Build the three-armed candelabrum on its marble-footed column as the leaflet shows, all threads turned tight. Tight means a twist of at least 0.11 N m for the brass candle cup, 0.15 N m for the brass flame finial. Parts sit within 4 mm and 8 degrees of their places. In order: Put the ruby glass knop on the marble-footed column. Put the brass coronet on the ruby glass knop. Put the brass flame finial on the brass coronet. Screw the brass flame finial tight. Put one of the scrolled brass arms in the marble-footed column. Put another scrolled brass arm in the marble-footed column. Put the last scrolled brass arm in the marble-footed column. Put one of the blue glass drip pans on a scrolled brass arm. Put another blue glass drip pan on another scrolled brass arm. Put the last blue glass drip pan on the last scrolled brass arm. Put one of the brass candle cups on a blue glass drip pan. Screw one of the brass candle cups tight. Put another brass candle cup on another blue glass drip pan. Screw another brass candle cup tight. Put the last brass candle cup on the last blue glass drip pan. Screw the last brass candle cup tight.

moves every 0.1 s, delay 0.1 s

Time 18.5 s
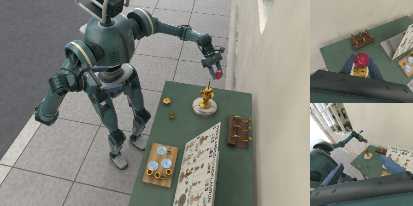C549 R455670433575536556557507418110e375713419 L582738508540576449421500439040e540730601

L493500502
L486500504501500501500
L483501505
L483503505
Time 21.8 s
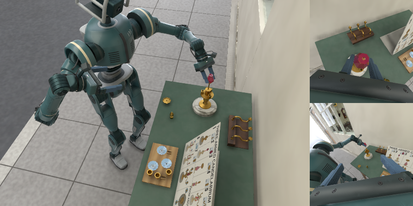C549 R455670433575536556557507418110e375713419 L573751510539577450421500439040e536733607

L499526500
L499524500
L499519501
L499513501
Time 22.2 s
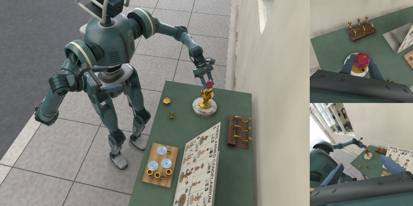C549 R455670433575536556557507418110e375713419 L573761510539577450421500439040e533735609

L499508500
L499504500
hold
hold
L499501500501500500518
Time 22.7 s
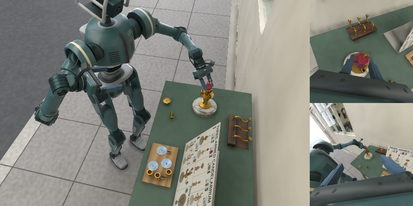C549 R455670433575536556557507418110e375713419 L573763510539577450421500439040e532736609

L499498501
L496488506
L490480512500501500522
L481482516500504500500
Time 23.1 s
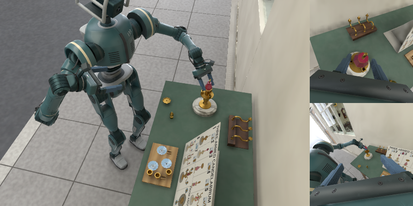C549 R455670433575536556557507418110e375713419 L571760511539577450421500439063e533733612

L472490516500509500500
L465508513501515501500
L460524510502520501500
L458531508502521500500
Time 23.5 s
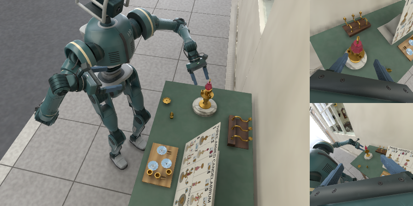C549 R455670434575536556557507418110e375713419 L560758517532578446413501450077e531726621

L458532508502521500500
L458533509503521501500
L459533509503521501500
L458532509502522501500
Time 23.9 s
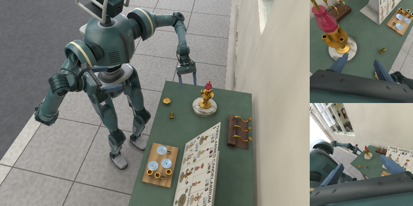C549 R455670433575536556557507418110e375713419 L539774521511581442401501484077e527720628

L458532510502522501500
L458532510502521501500
L460531510502520501500
L467525508502516500500
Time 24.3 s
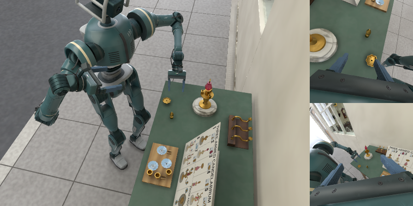C549 R455670434575536556557507418110e375713419 L521789525491582444401500516077e524724628

L477517506501512500500
L488509503
L497503501
hold
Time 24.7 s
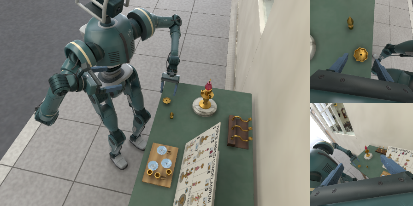C549 R455670433575536556557507418110e375713419 L512795527483583446405500530077e523726628

hold
L498508493
L496517487501501500500
L496519487
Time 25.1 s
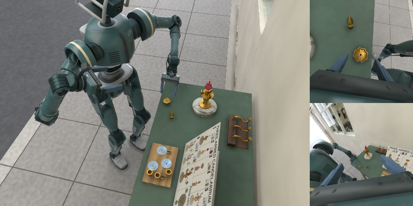C549 R455670434575536556557507418110e375713419 L512798525483583447405500531077e522732626

L497518491500500500500
L498518496
L499516498
L499509499
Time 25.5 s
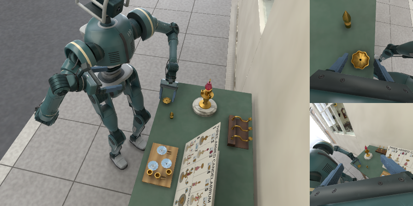C549 R455670433575536556557507418110e375713419 L511805522482583447405500531077e519738623

hold
L500500500
L500500500500500500468
hold
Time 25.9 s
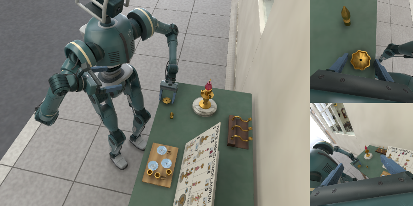C549 R455670433575536556557507418110e375713419 L511807521483583447405500531071e519739622

hold
hold
hold
hold
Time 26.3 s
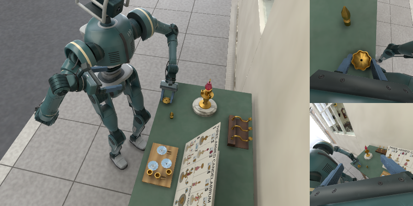C549 R455670433575536556557507418110e375713419 L511807521483583447405500531053e519739622

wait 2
L501487500
L502473499500499500500
L508461497500495500500
L515456496500491500500
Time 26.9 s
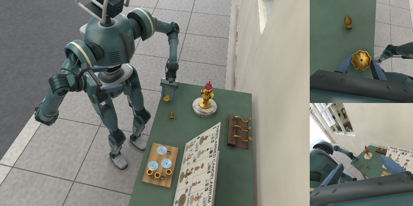C549 R455670433575536556557507418110e375713419 L511800521483583447404500530053e520737623

L523456495500486500500
L530458494500482500500
L532460494500480500500
L533460493499479500500
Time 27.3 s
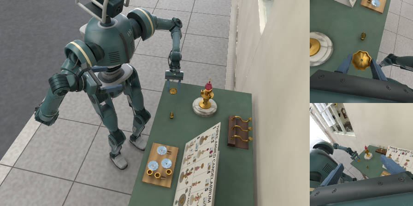C549 R455670433575536556557507418110e375713419 L524778519498583445400500503053e525729625

L533460493500479500500
L532459494500480500500
L532460494500480500500
L532460495500480500500
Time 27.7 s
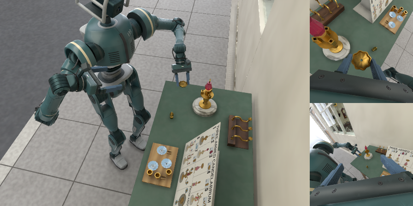C549 R455670434575536556557507418110e375713419 L538760517515583447404499472053e529729620

L533460495500479500500
L533460495500479500500
L531461495500480500500
L530464495500482499500
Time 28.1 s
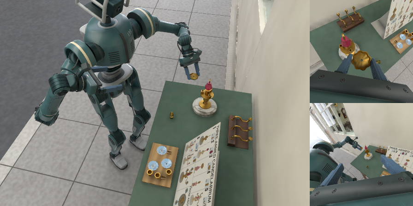C549 R455670434575536556557507418110e375713419 L551744515529583453416499446053e535730611

L527479496500487499500
L522495497500492500500
L512501498500496500500
L503500499
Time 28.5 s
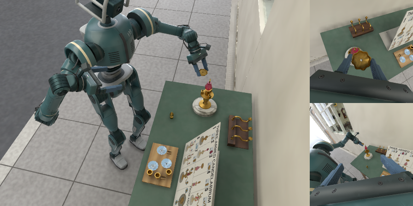C549 R455670434575536556557507418110e375713419 L562737514537583459427499432053e540730601

hold
hold
L509503498
L517507495
L520508494
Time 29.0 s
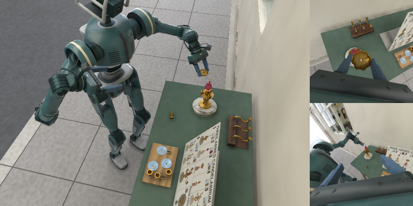C549 R455670434575536556557507418110e375713419 L564738513537583459427500432053e540730601

L520508494500500499500
L515508495
L509508497
L504505499
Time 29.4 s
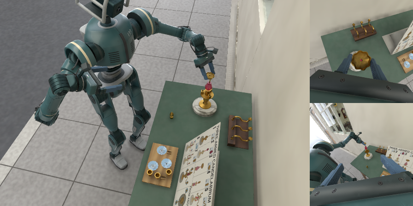C549 R455670433575536556557507418110e375713419 L572741511538583459426500432053e540731599

hold
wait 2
L500500500
L500502500
L500504500
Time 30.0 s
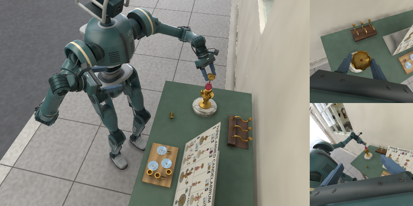C549 R455670433575536556557507418110e375713419 L573742510538583459427500432053e540731599

L500505500
L500505500
L500505500
L500505501
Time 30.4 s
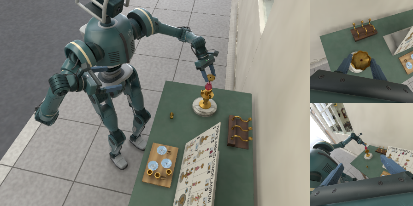C549 R455670433575536556557507418110e375713419 L573745510538583459426500432053e539732600

L500504501
L500504500
L500504500
L500505500
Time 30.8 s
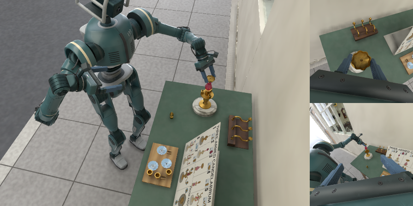C549 R455670434575536556557507418110e375713419 L573747511538583459427500432053e539732601

L500505500
L499505500
L499505500
L500505500
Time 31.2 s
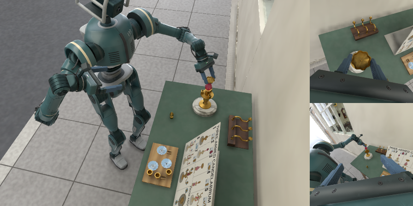C549 R455670433575536556557507418110e375713419 L573749510538583459427500432053e538733601

L500504500
L500503500
hold
hold
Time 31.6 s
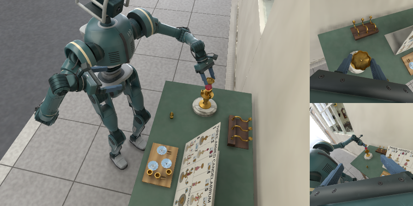C549 R455670434575536556557507418110e375713419 L573750510538583459427500432053e538733602

L500502500501500500518
hold
L500501500
hold
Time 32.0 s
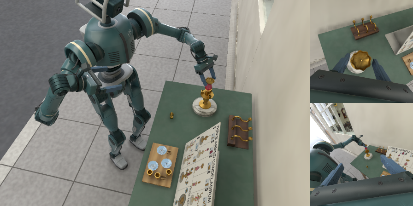C549 R455670433575536556557507418110e375713419 L573751510538583460427501432071e538733601

L499498501
L495488505
L489478508500499501475
L475484501503496503500
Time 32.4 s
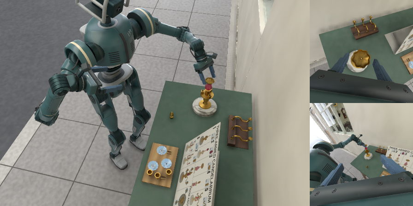C549 R455670433575536556557507418110e375713419 L570746512538583460427500432066e538731602

L463498490506493506500
L458514482507491509500e504512460
L457525480507490510500e505505465
L461534482507489510500e506498472
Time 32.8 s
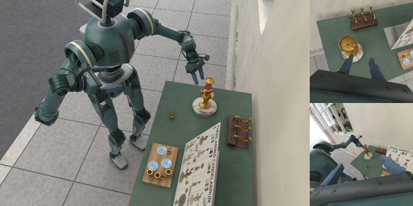C549 R455670433575536556557507418110e375713419 L555749507533590471435499424046e540734592

L464539484507490511500e505497476
L466541485506490511500e500504477
L467541486506490511500e493513476
L466541486506490511500e492513476
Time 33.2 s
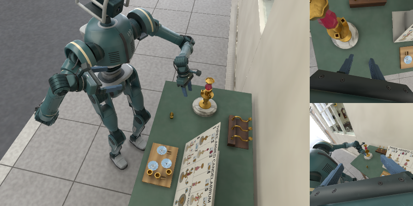C549 R455670433575536556557507418110e375712419 L538769499520597487450498413046e541737577

L466541485506490511500e490514476
L466540485505490510500
L467539486505490510500
L473532489505492509500
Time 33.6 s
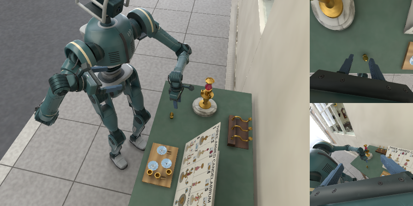C549 R455670433575536556557507418110e375712419 L524787492506600497465499406046e535744567

L480523492503494506500
L489512495501497503500
hold
hold
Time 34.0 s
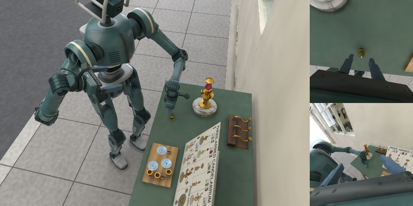C549 R455670433575536556557507418110e375712419 L518793490500600500470500405046e531747563

L501500501500500500500
hold
L500500500
L500504500
L501513500
